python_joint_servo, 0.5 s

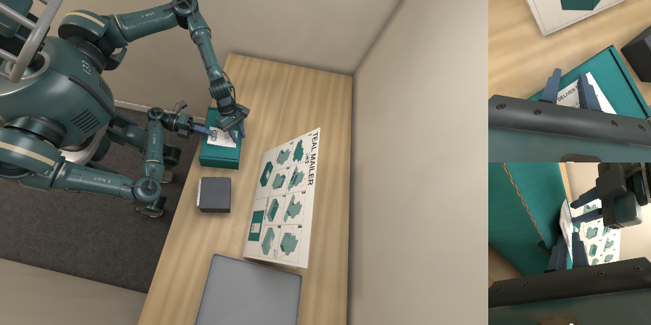R joints 55 -1 -100 101 -24 -108 4, 442 79 878, 98 -5 -18, 18 0 98, 10. L joints 98 34 -110 95 82 -46 26, 560 86 877, 38 -31 -87, -64 -77 0, 28. Torso joints 338. Base. Camera 622 -357 1655, -3 40 -92, 98 17 4
right.servo_j([0.967, -0.016, -1.746, 1.765, -0.423, -1.880, 0.077])
right.gripper.move(0.010)
left.servo_j([1.704, 0.599, -1.925, 1.663, 1.426, -0.807, 0.460])
left.gripper.move(0.028)
torso.move(0.338)
base.move(0.000, 0.000, 0.000)

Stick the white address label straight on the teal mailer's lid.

right.servo_j([0.929, 0.133, -1.775, 1.971, -0.431, -1.730, 0.014])
left.servo_j([1.703, 0.598, -1.925, 1.660, 1.428, -0.806, 0.457])
